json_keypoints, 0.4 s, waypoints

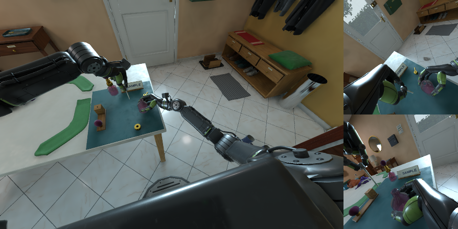R 561 24 43, 0 91 -40, 100 3 7, 45, tips 18 16 124, 22 75 126, 3 77 125, -13 75 122, -28 71 109. L 569 73 190, -1 -2 -100, -94 34 0, 2, tips 15 -34 124, 16 -56 126, 6 -45 64, -10 -43 57, -22 -41 52. Base. Camera 93 -19 570, 56 -16 -81, -28 -96 0
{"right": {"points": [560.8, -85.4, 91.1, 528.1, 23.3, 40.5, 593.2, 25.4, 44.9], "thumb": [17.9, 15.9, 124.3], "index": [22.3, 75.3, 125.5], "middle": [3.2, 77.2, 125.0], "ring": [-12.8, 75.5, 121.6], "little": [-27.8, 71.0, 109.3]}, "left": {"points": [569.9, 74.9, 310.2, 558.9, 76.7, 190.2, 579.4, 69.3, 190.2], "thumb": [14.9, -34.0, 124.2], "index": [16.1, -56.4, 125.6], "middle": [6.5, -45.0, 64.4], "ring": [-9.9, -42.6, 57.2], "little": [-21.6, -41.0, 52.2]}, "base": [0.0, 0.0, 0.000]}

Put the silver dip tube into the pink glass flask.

{"right": {"points": [559.8, -86.5, 86.8, 535.1, 22.6, 36.6, 585.6, 23.8, 39.8], "thumb": [15.9, 51.7, 113.3], "index": [20.3, 55.3, 120.5], "middle": [4.2, 63.2, 122.0], "ring": [-12.2, 68.8, 120.6], "little": [-27.7, 70.8, 109.3]}, "left": {"points": [559.2, 21.6, 308.4, 548.9, 23.3, 188.4, 568.0, 16.3, 188.4], "thumb": [16.0, -41.0, 122.3], "index": [17.1, -49.8, 123.4], "middle": [6.4, -45.0, 64.3], "ring": [-10.0, -42.8, 57.1], "little": [-21.3, -41.1, 52.2]}, "base": [-0.1, -0.5, 0.000]}
